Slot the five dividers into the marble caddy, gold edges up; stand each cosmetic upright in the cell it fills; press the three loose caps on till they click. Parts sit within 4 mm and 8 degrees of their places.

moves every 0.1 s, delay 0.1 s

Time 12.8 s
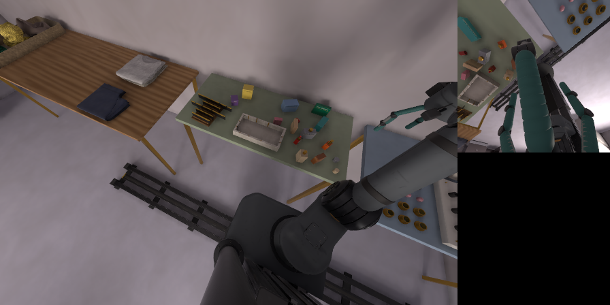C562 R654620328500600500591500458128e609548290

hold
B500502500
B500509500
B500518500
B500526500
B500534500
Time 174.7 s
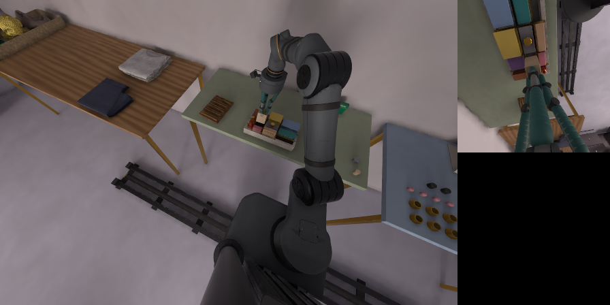C562 R544649388501600500512500401017e554560332

R501521500
R500517500
R500513500
R500512500
R500515500
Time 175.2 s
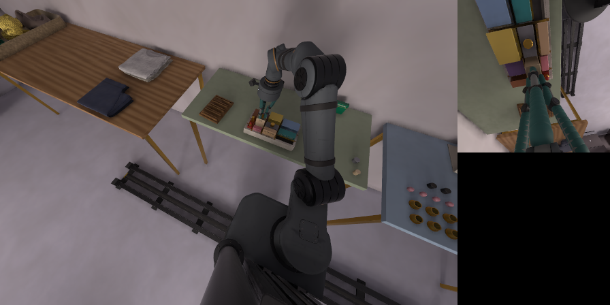C562 R544659388501600500512500401017e554563334

R500516500
R501514500
R500508499
hold
hold
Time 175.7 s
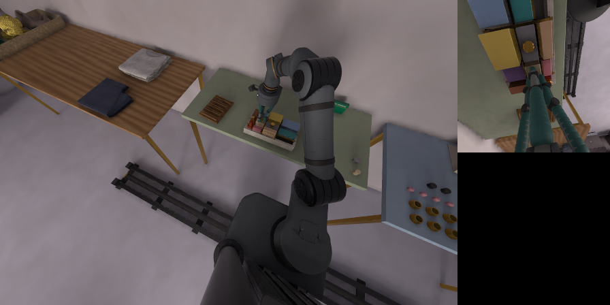C562 R544666388500600500512500401017e554565336

R500499500
R500500500500500500510
R500500500500500500508
R500500500
hold
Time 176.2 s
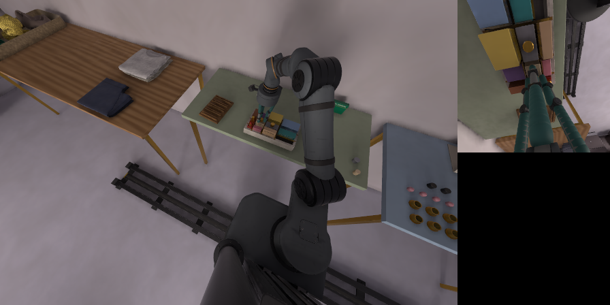C562 R544666388500600500512500401025e554565336

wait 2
R500489500
R503479501501500500540
R517476505504502499540
R533480510506504497540
R546487514508506497540
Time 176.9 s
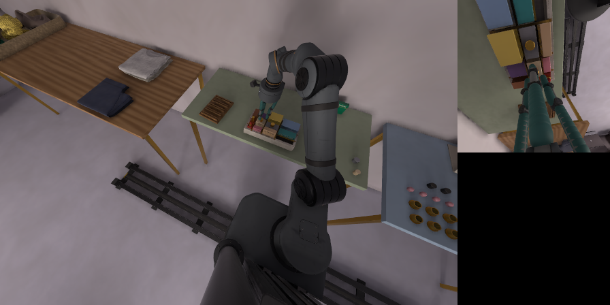C562 R545660388501600501512501401030e556562333

R551494516509506496540
R553497517510506496540
R552499517511507496540e527500493
R552500516511507497540
R553500517511506497540
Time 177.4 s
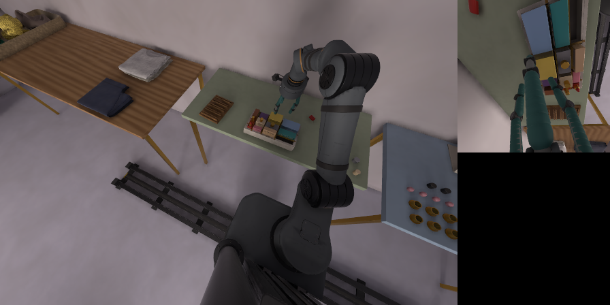C562 R574655397509598519500519402077e569559329

R553501517511506497540
R553501517511506497532
R553501517511506497500
R553500517512506497500
R553500517512506498500
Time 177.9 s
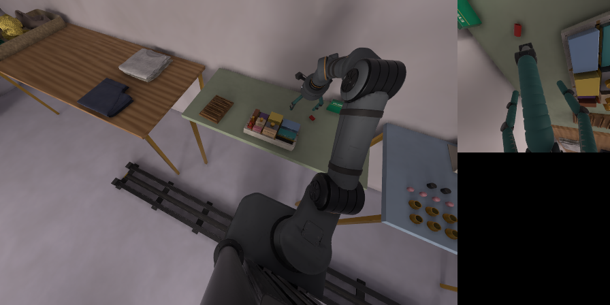C562 R603656407517591537490539408121e582562327

R552500517512506498500
R553500517512506498500
R553500517512505499500
R553500517513505499500
R554501517513505499500
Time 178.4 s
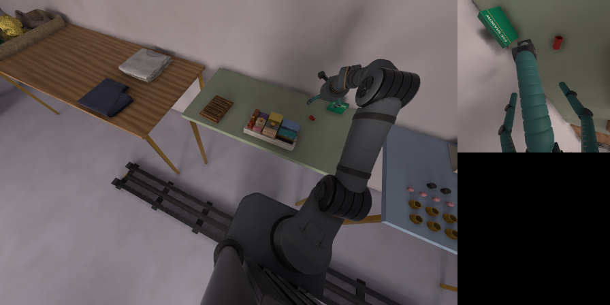C562 R632656416525581553482557420126e597568327

R552501517513505499500
R552502517513505499500
R550504517512504499500
R547506515512504499500
R535510512510503499500
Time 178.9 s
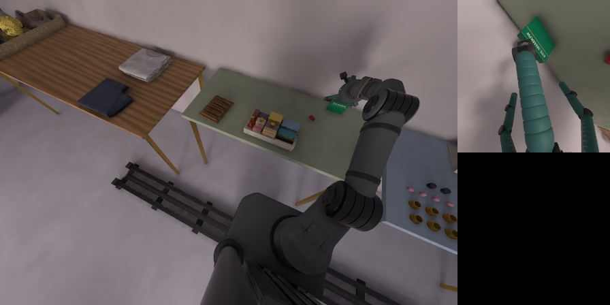C562 R661657425531568566476573437126e613585327

R522511508507501499500
R509507505
hold
R499500501
hold
